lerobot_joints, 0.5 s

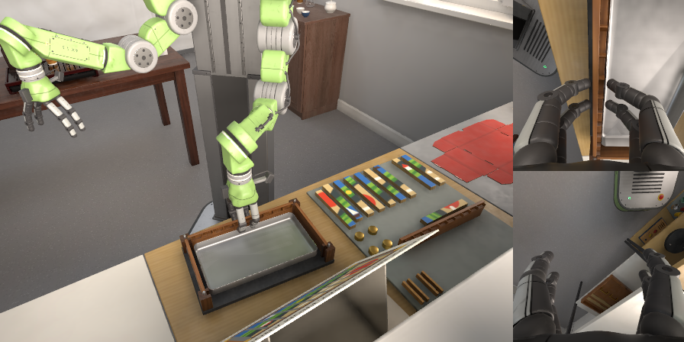R joints 35 -41 89 69 108 162 -17, 349 -386 235, 0 0 -100, 0 100 0, 126, tips 18 -74 147, 18 74 147, -18 74 147, -18 -74 147. L joints -1 -17 30 91 133 130 -7, 408 194 55, 0 0 -100, 77 63 0, 22, tips 18 19 147, 18 -19 146, -18 -19 146, -18 19 147. Torso joints 743. Base. Camera 1009 426 721, -75 -24 -61, -28 96 -3
{"right_j1.pos": 35.2, "right_j2.pos": -40.8, "right_j3.pos": 89.3, "right_j4.pos": 69.0, "right_j5.pos": 107.9, "right_j6.pos": 161.7, "right_j7.pos": -17.3, "right_grip.pos": 100, "right_thumb_x.pos": 18.4, "right_thumb_y.pos": -73.8, "right_thumb_z.pos": 146.7, "right_index_x.pos": 18.4, "right_index_y.pos": 73.7, "right_index_z.pos": 146.7, "right_middle_x.pos": -18.4, "right_middle_y.pos": 73.6, "right_middle_z.pos": 146.7, "right_ring_x.pos": -18.4, "right_ring_y.pos": -73.6, "right_ring_z.pos": 146.7, "left_j1.pos": -0.6, "left_j2.pos": -17.2, "left_j3.pos": 29.8, "left_j4.pos": 90.5, "left_j5.pos": 133.2, "left_j6.pos": 129.7, "left_j7.pos": -7.0, "left_grip.pos": 18, "left_thumb_x.pos": 18.4, "left_thumb_y.pos": 19.2, "left_thumb_z.pos": 146.6, "left_index_x.pos": 18.4, "left_index_y.pos": -18.9, "left_index_z.pos": 146.3, "left_middle_x.pos": -18.4, "left_middle_y.pos": -18.7, "left_middle_z.pos": 146.2, "left_ring_x.pos": -18.4, "left_ring_y.pos": 19.0, "left_ring_z.pos": 146.6, "t1.pos": 743.3, "forward.pos": 0.0, "left.pos": 0.0, "turn_left.pos": 0.0}

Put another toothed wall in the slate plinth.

{"right_j1.pos": 35.2, "right_j2.pos": -40.8, "right_j3.pos": 89.4, "right_j4.pos": 69.0, "right_j5.pos": 107.8, "right_j6.pos": 161.8, "right_j7.pos": -17.3, "right_grip.pos": 100, "right_thumb_x.pos": 18.4, "right_thumb_y.pos": -73.8, "right_thumb_z.pos": 146.7, "right_index_x.pos": 18.4, "right_index_y.pos": 73.6, "right_index_z.pos": 146.7, "right_middle_x.pos": -18.4, "right_middle_y.pos": 73.6, "right_middle_z.pos": 146.7, "right_ring_x.pos": -18.4, "right_ring_y.pos": -73.6, "right_ring_z.pos": 146.7, "left_j1.pos": 7.8, "left_j2.pos": -21.1, "left_j3.pos": 35.8, "left_j4.pos": 94.5, "left_j5.pos": 125.7, "left_j6.pos": 140.4, "left_j7.pos": -6.1, "left_grip.pos": 18, "left_thumb_x.pos": 18.4, "left_thumb_y.pos": 19.3, "left_thumb_z.pos": 146.6, "left_index_x.pos": 18.4, "left_index_y.pos": -18.9, "left_index_z.pos": 146.4, "left_middle_x.pos": -18.4, "left_middle_y.pos": -18.2, "left_middle_z.pos": 145.7, "left_ring_x.pos": -18.4, "left_ring_y.pos": 18.5, "left_ring_z.pos": 146.7, "t1.pos": 743.3, "forward.pos": 0.0, "left.pos": 0.0, "turn_left.pos": 0.0}
